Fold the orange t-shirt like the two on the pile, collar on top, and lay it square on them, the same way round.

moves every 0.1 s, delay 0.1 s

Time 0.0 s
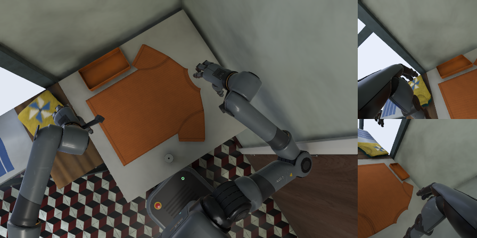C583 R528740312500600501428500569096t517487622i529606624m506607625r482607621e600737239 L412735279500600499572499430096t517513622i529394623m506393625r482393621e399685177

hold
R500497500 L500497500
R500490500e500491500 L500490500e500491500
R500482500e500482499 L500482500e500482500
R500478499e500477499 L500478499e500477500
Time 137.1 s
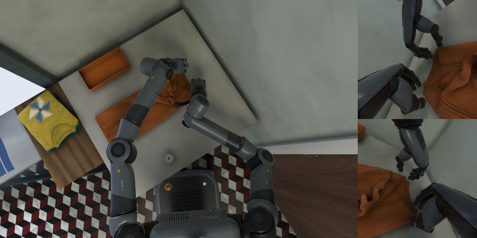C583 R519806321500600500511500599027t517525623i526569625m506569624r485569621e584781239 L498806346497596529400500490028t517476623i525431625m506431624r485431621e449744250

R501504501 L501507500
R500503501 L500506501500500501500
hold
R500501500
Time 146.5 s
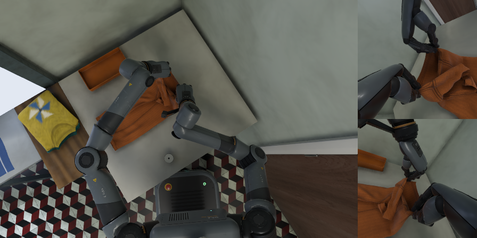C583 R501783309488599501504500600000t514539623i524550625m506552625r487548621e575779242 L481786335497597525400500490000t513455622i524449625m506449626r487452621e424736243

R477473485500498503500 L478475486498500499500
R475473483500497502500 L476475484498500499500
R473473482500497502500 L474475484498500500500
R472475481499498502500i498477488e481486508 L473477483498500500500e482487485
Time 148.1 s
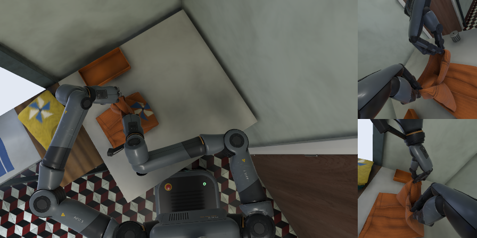C583 R448772276483598498489500599000t514539623i524549624m506552625r487548621e550746256 L432775304499599516400500490000t513455622i524450625m506449626r487452621e393726211

R479527486500497499500e482507493 L480525487498500500500
R480527486500497499500e482508492 L481525488498500500500
R482526487500498499500 L482525489
R483526489501498499500 L484524490498500500500
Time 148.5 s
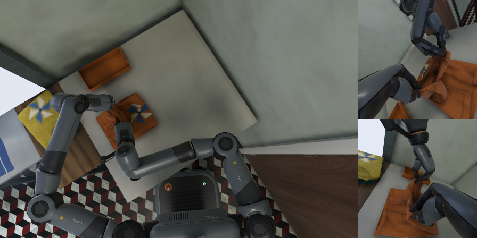C583 R439784270485599498485500599000t514539623i524549624m506552625r487548621e541747254 L423786298499599514400500490000t513455622i524450625m506449626r487452621e390727206

R484525490501498499500 L485524491
R486524490500498499500e485499494 L487523491
R488522491500498498500e488491496 L489520492499500500500
R493512495e492494497 L493511495
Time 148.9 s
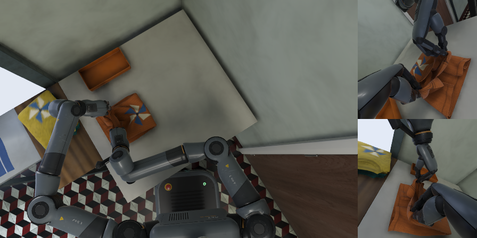C583 R432795265487599497482500598000t514539623i524549624m506552625r487548621e535749250 L417797294499599512400500490000t513455622i524450625m506449626r487452621e389730204

Re498498499 L498504498
hold
hold
hold
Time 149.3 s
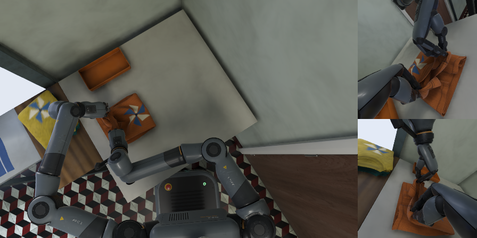C583 R431797264488599498482500598000t514539623i524549624m506552625r487548621e532747249 L415799293499599511400500490000t513455622i524450625m506449626r487452621e389731203

hold
R500500500
R499502499 L499501500
R497504498e497497499 L497504498
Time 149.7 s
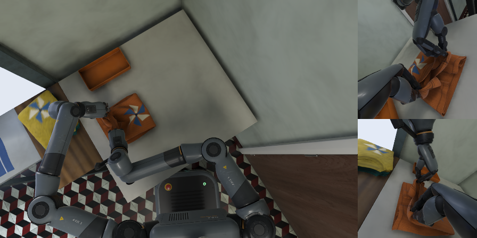C583 R431797264488599498482500598000t514539623i524549624m506552625r487548621e532747249 L415799293499599511400500490000t513455622i524450625m506449626r487452621e389731203

R495507496500499500500e495492499 L495507496
R494509495e494488499 L493508495
R493510495501498500500e491490497 L492509495
R493510495e492494496 L492510495499500500500
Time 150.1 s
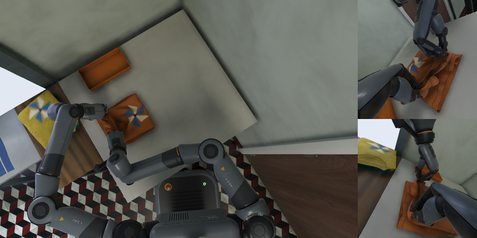C583 R428801263488599498481500598000t514539623i524549624m506552625r487548621e530745249 L413802292499599511400500490000t513455622i524450625m506449626r487452621e389731203

R494510495500499500500e492495496 L493509496
R495509495500499500500e495495497 L494508496
R496505497e497495498 L496505497
hold
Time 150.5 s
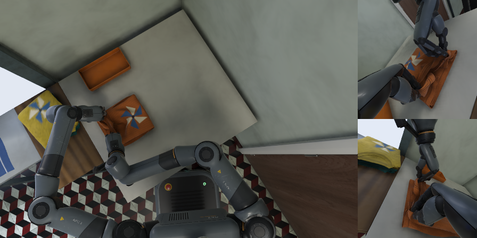C583 R426805261488599498479499598000t514539623i524549624m506552625r487548621e527742247 L410806290499599511400500490000t513455622i524450625m506449626r487452621e388732202

hold
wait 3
L501500500
hold
hold
